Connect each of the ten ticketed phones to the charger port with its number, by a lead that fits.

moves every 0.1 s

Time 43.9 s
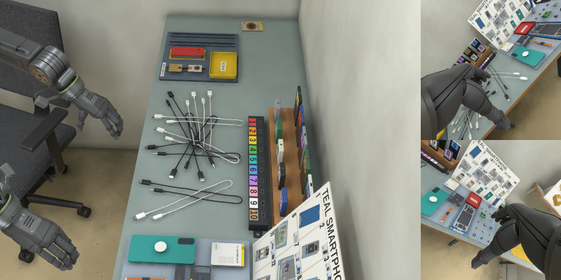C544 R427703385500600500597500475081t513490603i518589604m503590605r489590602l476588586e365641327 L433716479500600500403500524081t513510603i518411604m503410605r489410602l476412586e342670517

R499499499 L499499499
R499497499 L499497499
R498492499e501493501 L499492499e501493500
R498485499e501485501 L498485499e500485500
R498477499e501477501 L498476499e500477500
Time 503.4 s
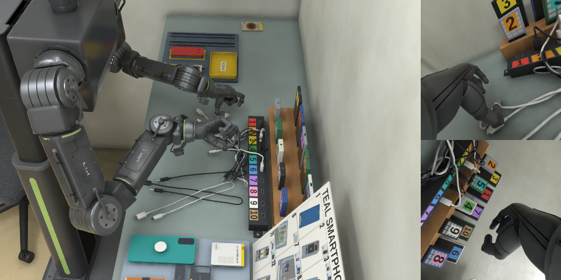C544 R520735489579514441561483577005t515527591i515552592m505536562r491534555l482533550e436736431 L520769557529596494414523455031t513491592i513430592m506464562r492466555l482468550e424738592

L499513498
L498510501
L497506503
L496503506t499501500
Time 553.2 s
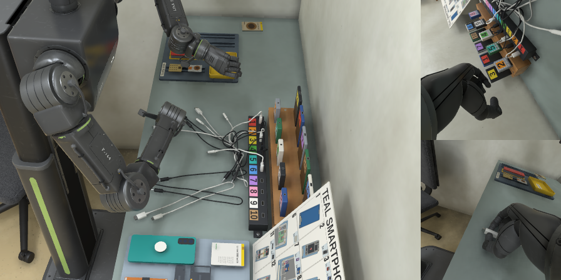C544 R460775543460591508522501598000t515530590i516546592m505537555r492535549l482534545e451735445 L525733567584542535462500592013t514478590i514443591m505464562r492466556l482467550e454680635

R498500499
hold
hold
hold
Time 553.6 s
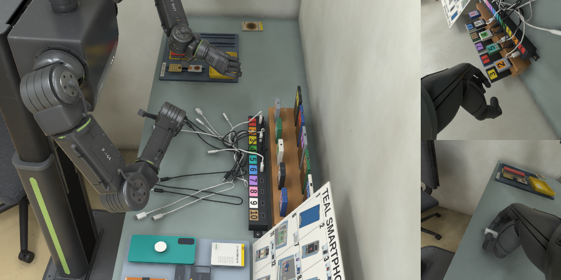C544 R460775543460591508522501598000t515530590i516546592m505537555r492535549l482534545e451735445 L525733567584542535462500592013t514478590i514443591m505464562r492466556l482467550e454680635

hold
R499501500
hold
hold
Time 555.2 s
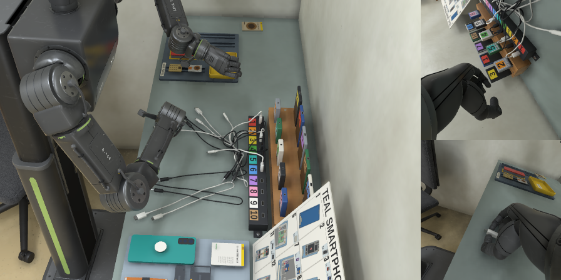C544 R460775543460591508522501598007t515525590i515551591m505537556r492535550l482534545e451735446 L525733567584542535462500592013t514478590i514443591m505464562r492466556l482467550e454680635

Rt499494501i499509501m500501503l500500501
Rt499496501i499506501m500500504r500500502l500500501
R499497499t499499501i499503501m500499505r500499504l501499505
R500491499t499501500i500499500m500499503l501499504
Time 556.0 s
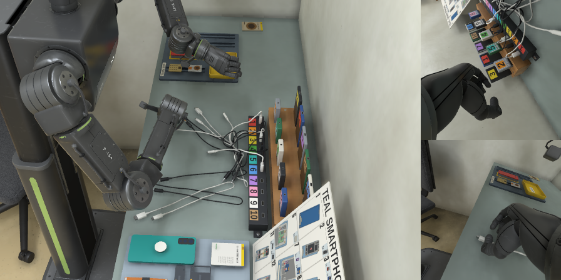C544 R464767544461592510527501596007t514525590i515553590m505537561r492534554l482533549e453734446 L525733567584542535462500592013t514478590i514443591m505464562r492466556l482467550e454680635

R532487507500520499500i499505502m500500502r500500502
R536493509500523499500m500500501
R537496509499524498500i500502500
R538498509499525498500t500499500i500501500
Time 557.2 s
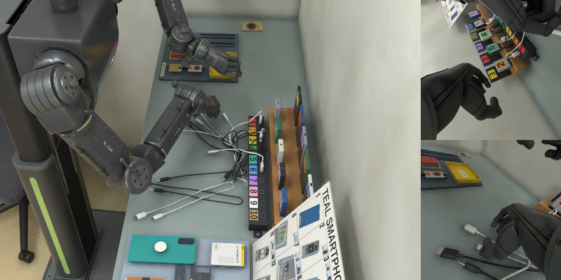C544 R497767553480593530584501555015t514520590i514558591m505537562r492534555l482533550e451736462 L525733567584542535462500592013t514478590i514443591m505464562r492466556l482467550e454680635

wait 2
R499500499
hold
R498500499499500500500
R497500502498500503500e507496503
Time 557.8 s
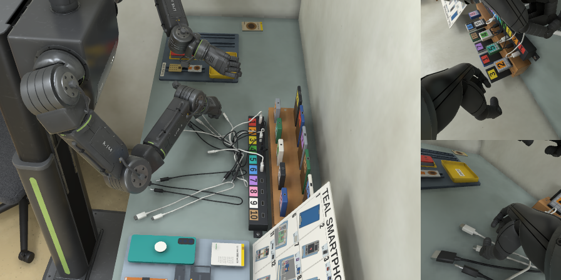C544 R499768554481593530585500552015t514520590i514558591m505537562r492534555l482533550e450736462 L525733567584542535462500592013t514478590i514443591m505464562r492466556l482467550e454680635

R495500506497500506500t500501500i500499500e512493506
R493499511496500509500e519489510
R490500514495500512500e523487513
R490501514494500513500e525485514
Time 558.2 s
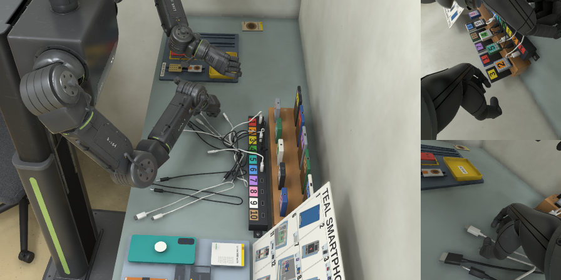C544 R496768557473593526585510552014t514521590i514558591m505537562r492534555l482533550e455734465 L525733567584542535462500592013t514478590i514443591m505464562r492466556l482467550e454680635

R490504513495500513500e523484514
R492508510496500510500e518487511
R494511507497500507500e512490509
R496513503498500504500e509494505
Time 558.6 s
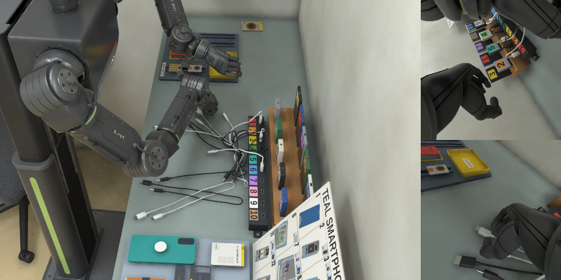C544 R493771560462590521583523551013t514521590i514558591m505537562r492534555l482533550e461729469 L525733567584542535462500592013t514478590i514443591m505464562r492466556l482467550e454680635

R498511501e507495502
R499510499e506495499
R499507499e506495499
hold
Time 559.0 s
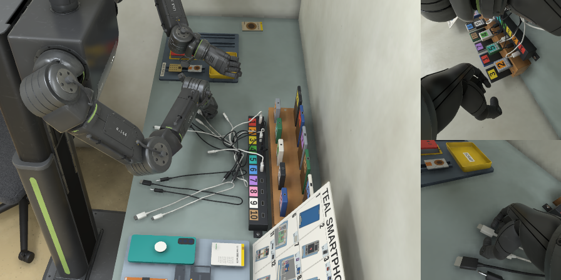C544 R493774561460589521582525551013t514521590i515557591m505537562r492534555l482533550e463728469 L525733567584542535462500592013t514478590i514443591m505464562r492466556l482467550e454680635

hold
hold
Rt500502500i499499501
Rt500504500i500497501
Rt500504500
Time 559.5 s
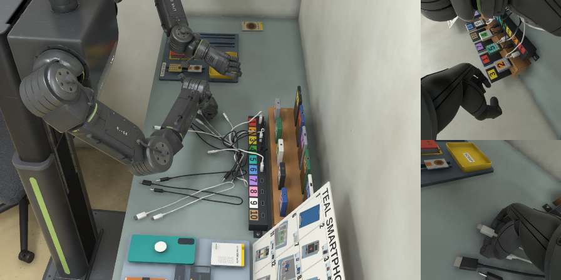C544 R493774561461590521583524551011t514523590i515556591m505537562r492534555l482533550e464727469 L525733567584542535462500592013t514478590i514443591m505464562r492466556l482467550e454680635

Rt500504500i500496501
Ri500496501
Rt500502500i500496501
Rt500502500i500496501
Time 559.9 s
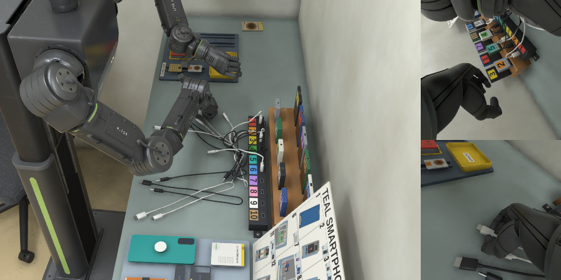C544 R493774561461590521583524551005t514527590i515552591m505537562r492534555l482533550e464727469 L525733567584542535462500592013t514478590i514443591m505464562r492466556l482467550e454680635

Rt500502500i500496500
Rt500502500i500501500
Rt500500499i500498499
Rt501502498i501496498m500500497r500500498l500500498
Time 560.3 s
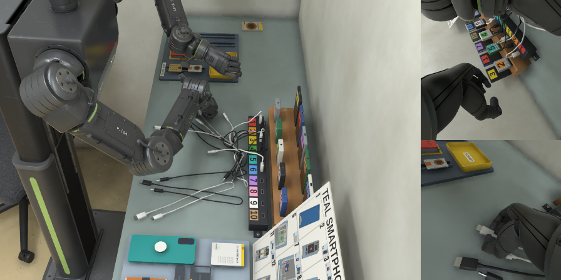C544 R493774561461590521583524551004t514527591i515551591m505537562r492534555l482533550e464727469 L525733567584542535462500592013t514478590i514443591m505464562r492466556l482467550e454680635

hold
Rt500503498r500500497
R498502499i500496499m500500497l501500498
Rr500500498
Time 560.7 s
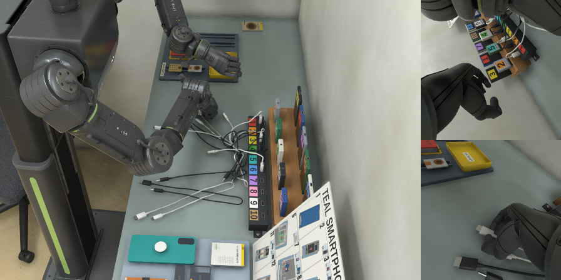C544 R493774561461590521583524551004t515527590i516550591m505537559r492534552l482533548e464727469 L525733567584542535462500592013t514478590i514443591m505464562r492466556l482467550e454680635

Rm500500497r500500498l501500498
Rm500500497r500500498l500500498
hold
Rt501504499r499501498l500501499
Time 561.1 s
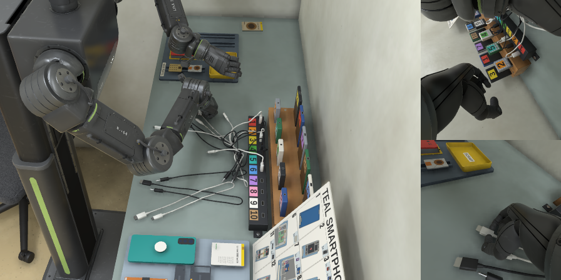C544 R493774561461590521583524551005t514526590i515550591m505537556r492534550l483533545e464727469 L525733567584542535462500592013t514478590i514443591m505464562r492466556l482467550e454680635

R498502498500500499500
R498502498502500497500e501500496
R498503498503500495500e502500492
R498503498504500494500m500501499r500501499l500501499
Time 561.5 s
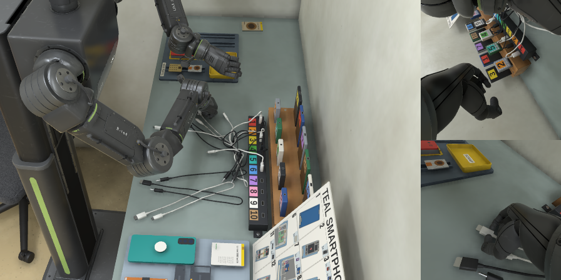C544 R493774561463590523583521551005t515526590i515550591m505537555r491535549l482534545e464727467 L525733567584542535462500592013t514478590i514443591m505464562r492466556l482467550e454680635

R498503498504500493500e501501491
R498502499504500493500
R498502499505500493500
R498502499505500493500
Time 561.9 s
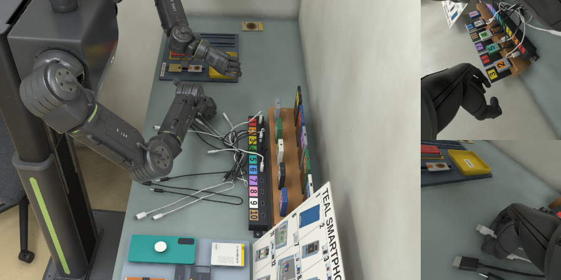C544 R493775561470592526584513552005t515526590i515549591m505538554r492535548l482535544e464728464 L525733567584542535462500592013t514478590i514443591m505464562r492466556l482467550e454680635

R498502499505500492500
R499503499504500492500
R499502499504500493500
R499502499
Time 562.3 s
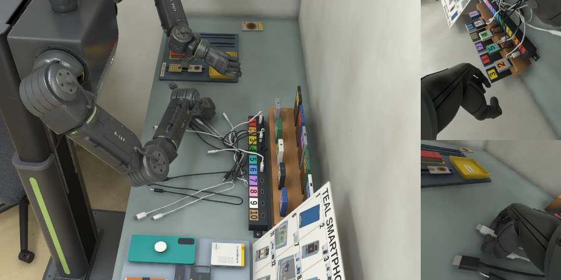C544 R493775561477592531585503553005t515527590i515549591m505538554r492535548l482535544e462730462 L525733567584542535462500592013t514478590i514443591m505464562r492466556l482467550e454680635

hold
hold
hold
R499498499t499507497i501495498
R499494499t499508497i501494498m500500499r500501499
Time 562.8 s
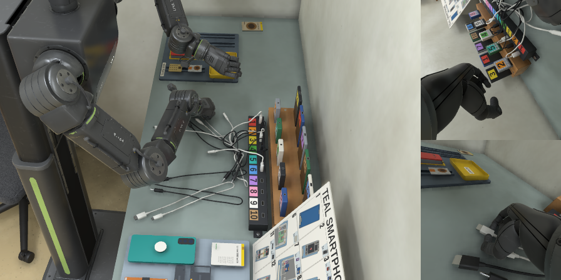C544 R493775561480592533585500553005t515527590i515549591m505538554r492535548l482535544e461730462 L525733567584542535462500592013t514478590i514443591m505464562r492466556l482467550e454680635

R499488499l500500499
R499481498t500506497
R500475493498498497500t500504499i501496498
R502471487496496493500t501503499m500500501
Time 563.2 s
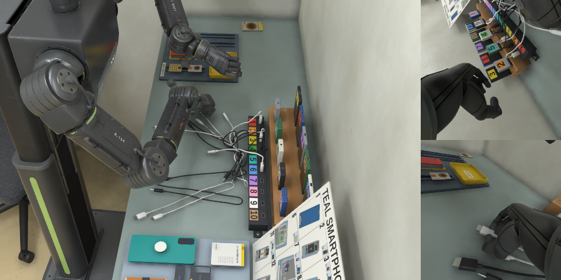C544 R494770561480592533585500553004t514527590i515550592m505538553r492536547l482535543e462730461 L525733567584542535462500592013t514478590i514443591m505464562r492466556l482467550e454680635

R505474479493494488500r500499501l500500501
R507480472491492485500e515487477
R508486467489491482500t500504498
R508490464488490481500t500505497i501495497
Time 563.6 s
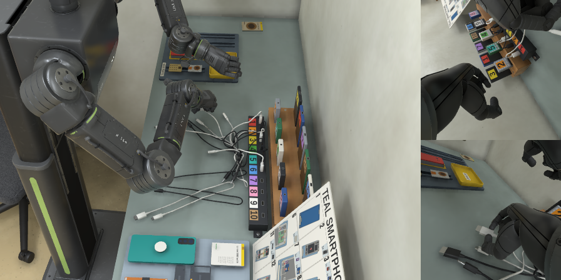C544 R496763553493597523580492560005t515527590i515550592m505538554r492535548l481535544e466726454 L525733567584542535462500592013t514478590i514443591m505464562r492466556l482467550e454680635

R508492464488489480500t500506497i501494497m500500499r500501499l500500499
R508493463488489480500t501507497i501493496
R508494464488489480500t501506498i501494497
R508494463488490481500t500504499i500496498
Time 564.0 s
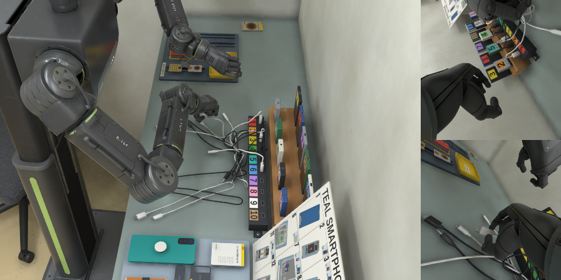C544 R500761542511599512570484569005t514527590i515550592m505538553r492536548l481535543e469722444 L525733567584542535462500592013t514478590i514443591m505464562r492466556l482467550e454680635

R508494463488490481500t500503499m500500501l501500501e505485471
R508494463488490481500i500497498r500499501e504484470 L499499498
R508494463488490480500m500500502e503483470 L499496490500499499500
R508494464488490480500e499485470 L500493481500498497500e519508491
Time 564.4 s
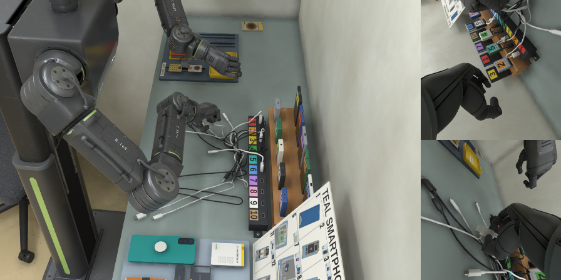C544 R504759528534594500556480580005t514527590i515550592m505538554r492535548l482535544e470717434 L525733566584542535462500592013t514478590i514443591m505464562r492466556l482467550e454680635

R508495463488490480500 L500490470500497495500
R509495463488489481500 L500490461500496493500
R509495462488489481500 L500491455500495492500
R508495462488490481500 L500493450499495491500
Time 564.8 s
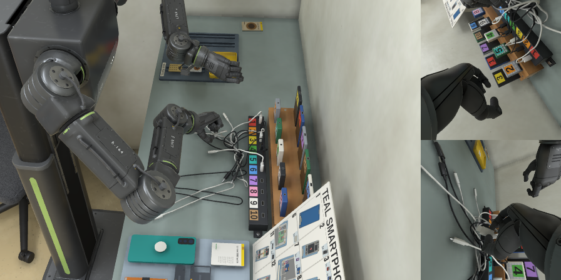C544 R508757516555583493541480589005t514527590i515550591m505538555r492535548l482535544e468713424 L525730556585536538458503591013t514478590i514443591m505464562r492466556l482467550e465686629

R509495462488490480500 L500496448499495491500e535546456
R508496463488490480500 L500499447499495490500e524555452
R511496462488490480500 L500504448499494491500e506568449
R511496464489490481500 L500506452499494491500e492569450
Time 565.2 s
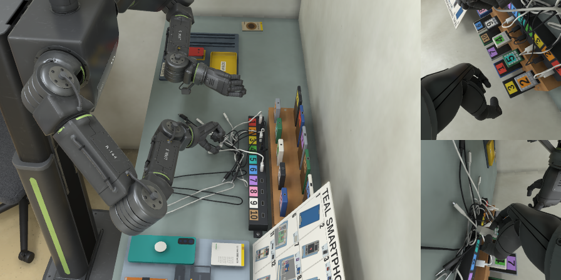C544 R512755504573568491526485595005t514527590i515550591m505538555r492535548l482535544e464708414 L526729539586528543453508588013t514478590i514443591m505464562r492466556l482467550e474703614

R508497474492493487500 L499506466e488551463
R504499486 L499504482500498496500
L499501494
hold
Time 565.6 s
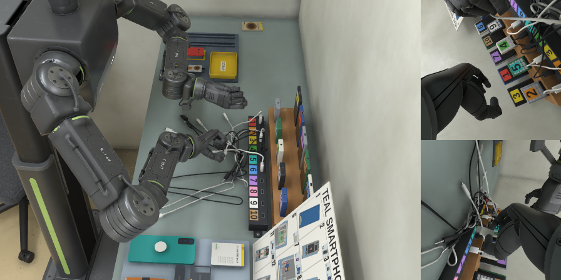C544 R514754497581558491519489598005t514527590i515550591m505538555r492535548l482535544e461706409 L526730530585524546450511586013t514478590i514443591m505464562r492466556l482467550e471716604

hold
R499499500
hold
hold
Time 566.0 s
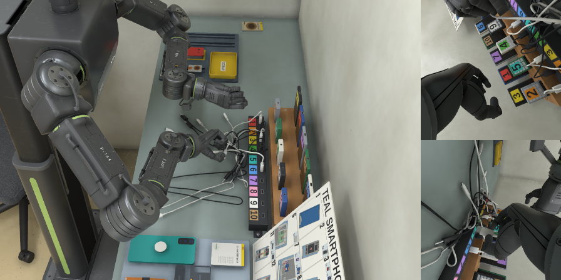C544 R514754497581558491519489598005t514527590i515550591m505538555r492535548l482535544e461705409 L526730530586523546451511586013t514478590i514443591m505464562r492466556l482467550e471716604

R499498500
R499498500500500499500
hold
hold
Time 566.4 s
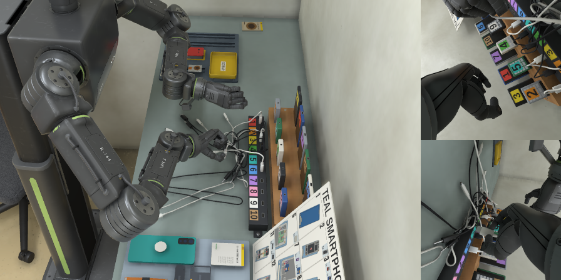C544 R514754497581558491519489598005t514527590i515550591m505538555r492535548l482535544e461705409 L526730530586523546451511586013t514478590i514443591m505464562r492466556l482467550e471716605

hold
hold
hold
hold
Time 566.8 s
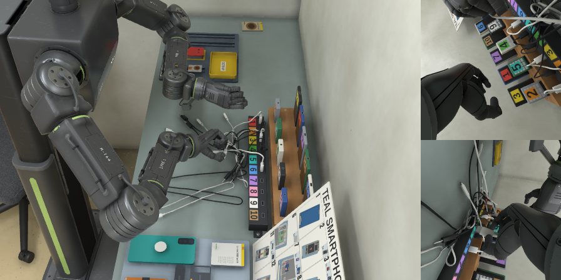C544 R514754497581558491519489598005t514527590i515550591m505538555r492535548l482535544e461706409 L526730530586523546451511586013t514478590i514443591m505464562r492466556l482467550e471716605

hold
hold
hold
R508500488496497494500 L499506485500498497500e496517482
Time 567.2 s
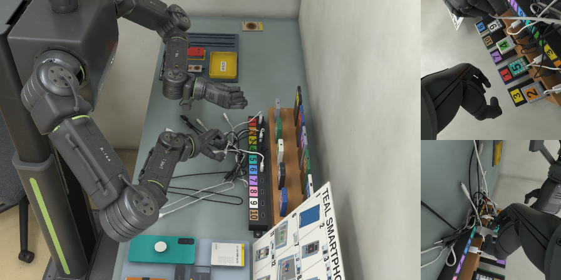C544 R514754497581558491519489598005t514527590i515550591m505538555r492535548l482535544e461706409 L526730530586523546451511586013t514478590i514443591m505464562r492466556l482467550e471716605

R517500476493493488500 L500512470500497495500e491532464
R531502465490491483500 L500518458500496493500e484542450
R541503463490491482500 L500519457500496493500e478541449
R548506469491493486500 L500519463500496493500e477534454
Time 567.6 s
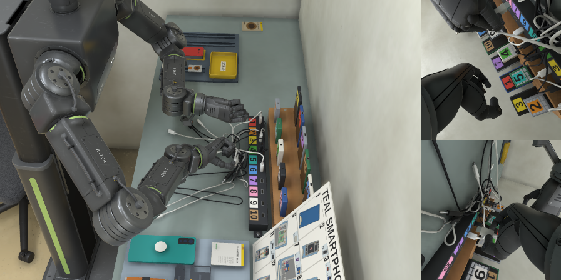C544 R523754489590544494509495599005t514527590i515550591m505538555r492535548l482535544e458703405 L527735520585518549448514584013t514478590i514443591m505464562r492466556l482467550e467727592

R548507479493495490500 L499517471499497494500e478526462
R542507489t502504498r500500501l500499501 L499511482e485515475
R532506495t501505498i501495498
R519504498i501494498m500500499r500501499l500500499
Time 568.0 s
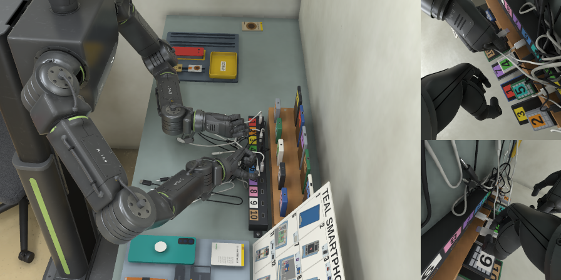C544 R537756483593536496505500600005t514527590i515550591m505538555r492535549l482534544e460704407 L527739512584514552446518583013t514478590i514443591m505464562r492466556l482467550e461734582

Rt500506497i501493497m500500498 L499500500
Rt501504499i501495498
Ri501496498m501500500
R499499501m500500501r500499501l500500501
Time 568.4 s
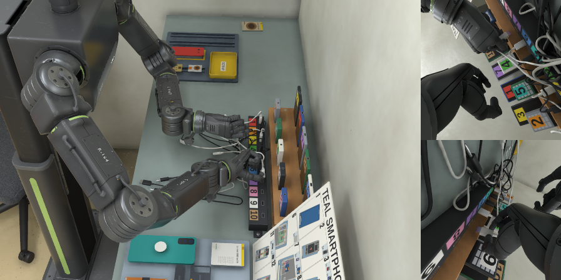C544 R540757483593535495505500600005t514527590i515550592m505538553r492536548l482534543e461704408 L527739512585514552447518583013t514478590i514443591m505464562r492466556l482467550e461734582

hold
Rm500500501
hold
R499499502 L499500502
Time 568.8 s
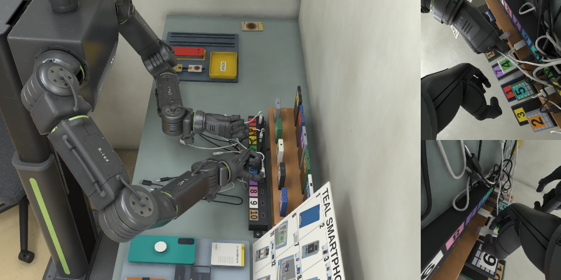C544 R540756483593536495505500600005t515527591i515550592m505538555r492535549l482534544e461704408 L527739512585514551447518583013t514478590i514443591m505464562r492466556l482467550e461734582

hold
L500500502
hold
hold
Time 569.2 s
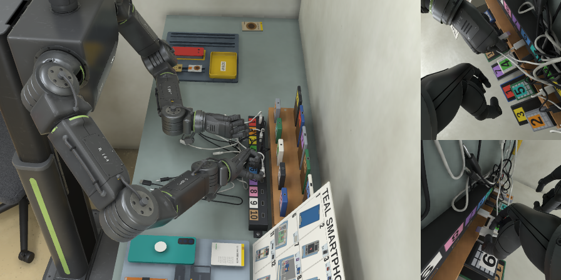C544 R540756483593536495505500600005t515527591i515550592m506538555r492535549l482534544e461704408 L527740512585514551447518583013t514478590i514443591m505464562r492466556l482467550e461734582

hold
hold
hold
hold
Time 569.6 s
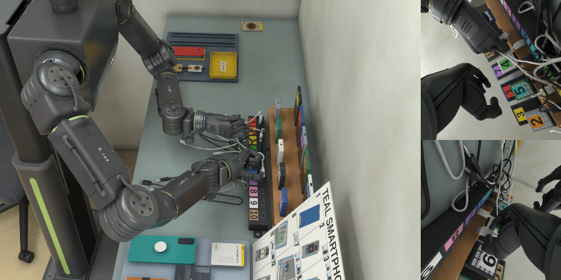C544 R540756483593536495505500600005t515527591i515550592m506538555r492535549l482534544e461704408 L527740512585514551447518583013t514478590i514443591m505464562r492466556l482467550e461734582

Re503497500
Re510490501
Re517482502
Re522475504 L499499501
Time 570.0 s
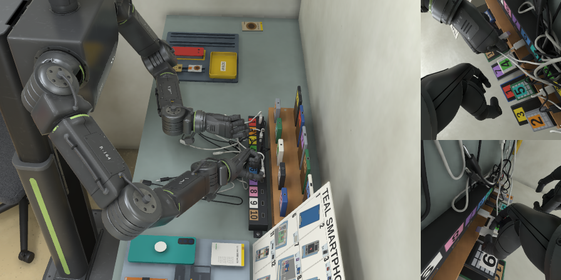C544 R540756483593535495505500600005t515527591i515550592m506538555r492535549l482534544e464702408 L527740512585514551447518583013t514478590i514443591m505464562r492466556l482467550e461734582

Re525472506
Re527469509
Rt500504498e525472511
Rt500505498i500495498
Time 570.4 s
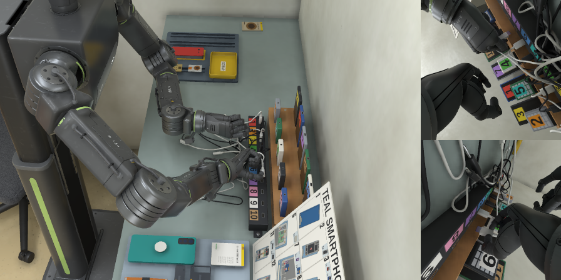C544 R540756483593535496505500600005t515527591i515550592m506538555r492535549l482534544e472693410 L527739512585514551447518583013t514478590i514443591m505464562r492466556l482467550e461734582

Rt501506497i501494497m500500499r500501499
Rt501504498i501496498
hold
Rm500500501r500500501
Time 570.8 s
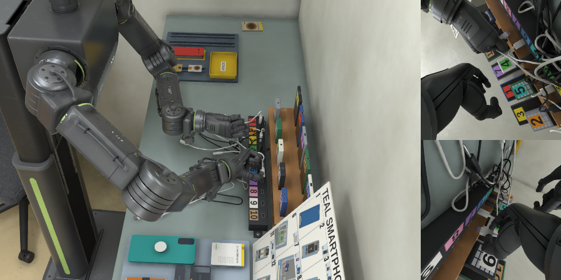C544 R540756483593535495505500600004t515527590i515550592m506538554r492536548l482534544e473690411 L527739512585514551447518583013t514478590i514443591m505464562r492466556l482467550e461734582

hold
hold
R499500501501500501500
R499500501502500503500
R499501500503500505500
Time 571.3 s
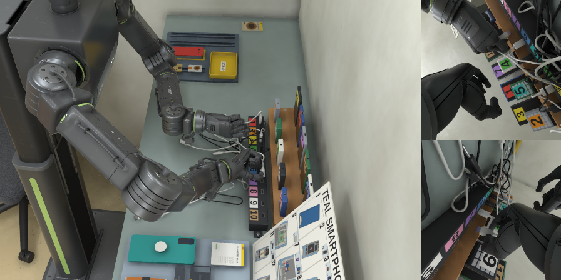C544 R540757483593536495505500600005t515527590i516550592m506538555r492536549l482534544e473690411 L527739512585514551447518583013t514478590i514443591m505464562r492466556l482467550e461734582

R500501500503500507500e502495500
R500502500504500508500
R500502501504500508500
R499503500504501507500
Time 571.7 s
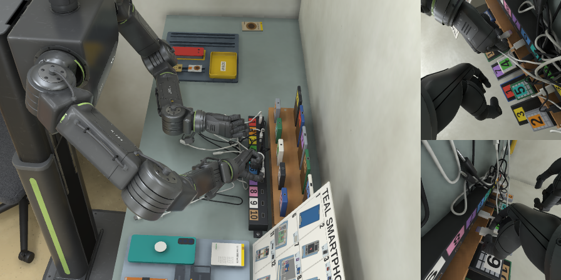C544 R540758483590544497505496600005t515527590i516550592m506538555r492536549l482534544e474689411 L527739512585514551447518583013t514478590i514443591m505464562r492466556l482467550e461734582

R499503500503501506500
R499504500
R499504500501500503500
hold
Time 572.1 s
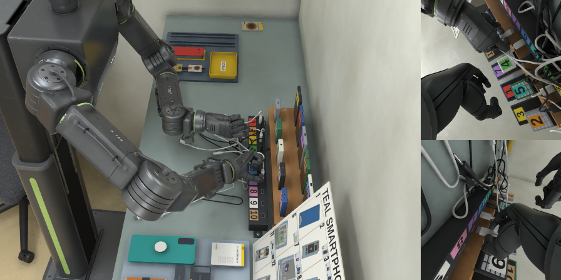C544 R540759483587549498506494600005t515527590i516550592m506538555r492536549l482534544e473689411 L527739512585514551447518583013t514478590i514443591m505464562r492466556l482467550e461734582

R499502500
hold
R499500501
hold
hold
